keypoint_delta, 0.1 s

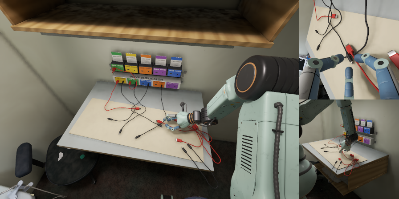R 109 676 389, -72 64 25, 61 76 -22, 27, tips 0 -21 146, 18 11 147, -18 10 147. Base. Head 8 50. Camera 1554, 0 77 64, 100 0 0

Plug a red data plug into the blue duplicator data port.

R503505501497496503503503501t500500501i500499500m500500500 B500500500
